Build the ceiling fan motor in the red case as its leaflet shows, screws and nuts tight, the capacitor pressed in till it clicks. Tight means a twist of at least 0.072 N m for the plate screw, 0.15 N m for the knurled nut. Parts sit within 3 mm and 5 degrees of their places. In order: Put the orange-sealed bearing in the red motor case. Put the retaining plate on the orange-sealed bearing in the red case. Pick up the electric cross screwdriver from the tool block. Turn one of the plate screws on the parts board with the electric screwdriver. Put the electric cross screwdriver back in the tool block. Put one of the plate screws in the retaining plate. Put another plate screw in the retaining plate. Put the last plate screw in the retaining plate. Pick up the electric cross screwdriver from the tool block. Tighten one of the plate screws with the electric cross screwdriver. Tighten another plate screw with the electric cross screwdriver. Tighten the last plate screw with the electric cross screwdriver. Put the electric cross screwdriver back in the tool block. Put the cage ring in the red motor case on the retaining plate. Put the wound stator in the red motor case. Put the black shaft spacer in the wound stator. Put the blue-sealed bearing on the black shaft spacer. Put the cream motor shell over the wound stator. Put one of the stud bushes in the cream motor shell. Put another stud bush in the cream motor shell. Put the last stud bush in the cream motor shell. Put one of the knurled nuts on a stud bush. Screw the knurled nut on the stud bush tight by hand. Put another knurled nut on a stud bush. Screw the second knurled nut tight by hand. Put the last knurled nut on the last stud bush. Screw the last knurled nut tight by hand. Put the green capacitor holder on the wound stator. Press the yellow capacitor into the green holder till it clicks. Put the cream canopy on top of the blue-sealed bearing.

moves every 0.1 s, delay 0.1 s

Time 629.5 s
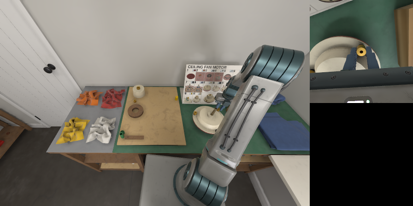C550 R607658371501600502596499473020e570541315

R500500500500533500500
R500500500500541500500
R500500500500542500500
R500500500500542500500e485502510
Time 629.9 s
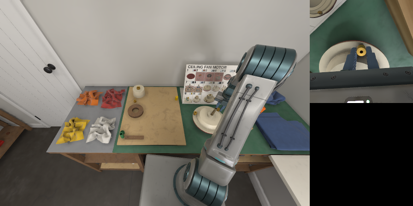C550 R608658371502600501578499437020e567541318

R500499500500543500500
R500499500500543500500
R500500500500539500500
R500500500500525500500
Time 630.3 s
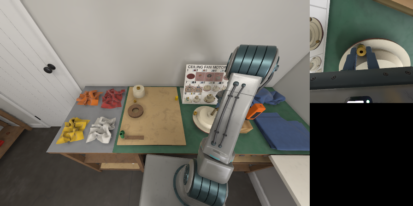C550 R609658370502600500526499403020e561543321

hold
hold
hold
R500499500500500500514
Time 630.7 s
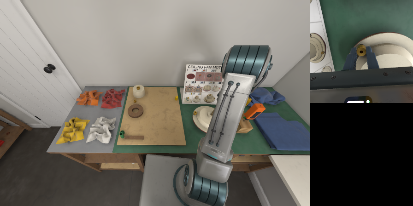C550 R609658370502600500504499400020e559543323

R500499500500500500505
hold
hold
R500500500500490500500
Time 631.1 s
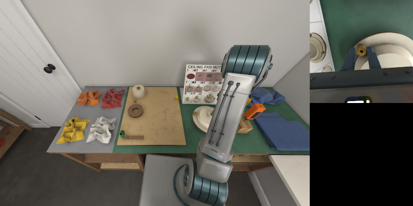C550 R609658370502600500504499400025e559543323

R500500500500474500500
R500500500500462500500
R500500500500458500500
R500500500500458500500
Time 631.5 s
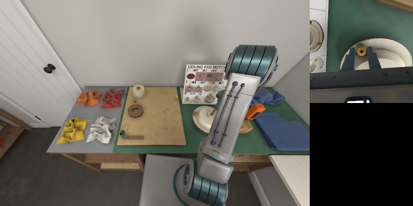C550 R609658371502600500536499407025e562542321

R500500500500458500500
R500500500500458500500
R500500501500458500500
R500500501500467500500
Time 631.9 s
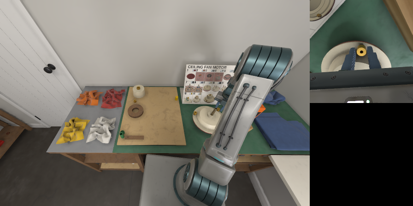C550 R608658371502600501584499445025e567542318

R500500500500484500500
hold
hold
R500500500500500500474
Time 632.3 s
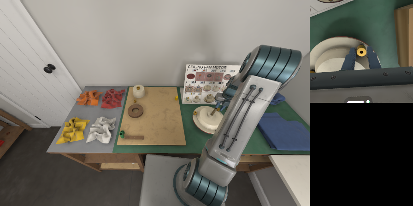C550 R607658371501600502596499473025e570541316

hold
hold
hold
R500500500500513500500
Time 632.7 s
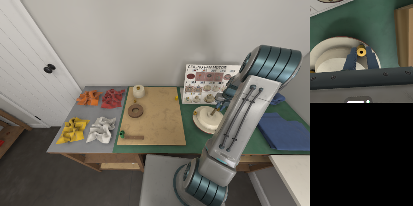C550 R607658371501600502596499473020e570541316

R500500500500535500500
R500500500500550500500
R500500500500555500500
R499500500500556500500
